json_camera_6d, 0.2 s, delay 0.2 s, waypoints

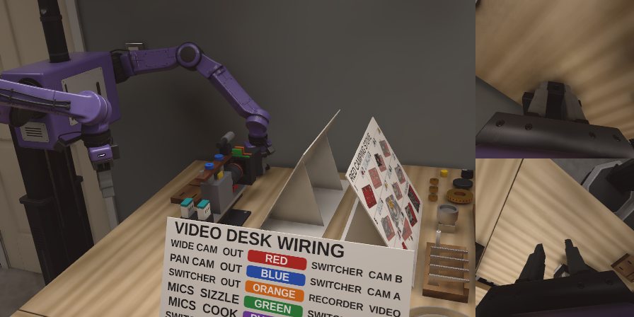R -332 77 1231, 7 93 37, -39 -31 87, 38. L 77 45 1831, 3 85 52, -95 18 -25, 28. Base. Camera 755, -8 -92 -37
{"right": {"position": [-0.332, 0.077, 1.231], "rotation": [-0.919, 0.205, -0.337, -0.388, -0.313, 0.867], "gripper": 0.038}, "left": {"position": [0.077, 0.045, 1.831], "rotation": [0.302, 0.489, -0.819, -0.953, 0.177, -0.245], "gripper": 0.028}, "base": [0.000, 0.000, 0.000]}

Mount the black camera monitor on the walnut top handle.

{"right": {"position": [-0.332, 0.077, 1.230], "rotation": [-0.919, 0.206, -0.337, -0.388, -0.313, 0.867], "gripper": 0.038}, "left": {"position": [0.058, -0.027, 1.791], "rotation": [0.293, 0.492, -0.820, -0.956, 0.171, -0.239], "gripper": 0.000}, "base": [0.000, 0.000, 0.000]}
